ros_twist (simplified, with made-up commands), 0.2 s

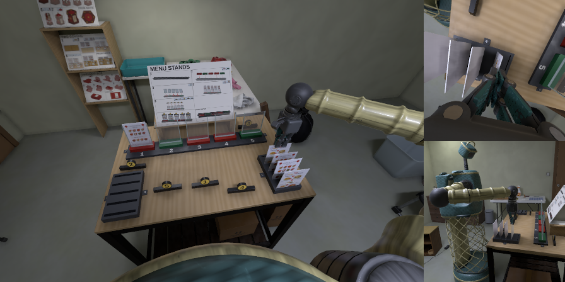R 551 -490 129, 0 0 -100, 99 -16 0, 1. Base. Head -19 44. Camera 128 -28 673, 68 -23 -69, -32 -95 0

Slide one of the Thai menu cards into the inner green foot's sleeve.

twist: {linear: {x: -0.003, y: 0.003, z: 0.017}, angular: {x: 0.00, y: 0.00, z: 0.00}}
gripper: {position: 0.000}
cmd_vel: {linear: {x: 0.000, y: 0.000}, angular: {z: 0.00}}
head: {pan: 0.00, tilt: 0.00}
